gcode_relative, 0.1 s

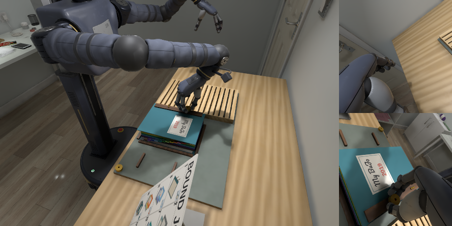R 526 -148 99, -1 -1 -100, -83 -55 1, 14, tips 15 31 124, 24 58 125, 7 63 125, -10 43 56, -22 42 51. L 514 325 249, 0 0 -100, -100 0 0, 96, tips 15 12 123, 21 -106 124, 4 -106 125, -12 -107 122, -28 -104 102. Base. Camera 634 -723 578, -23 72 -65, 96 29 -2

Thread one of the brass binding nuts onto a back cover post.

T1 G91 G1 X0.0 Y0.0 Z0.0 A-0.3 B-0.2 C-6.0 S0.0
T1 M100 (thumb) -0.1 2.1 -1.0
T1 M100 (index) 0.1 -0.9 -1.0
T1 M100 (middle) 0.2 -0.8 -1.0
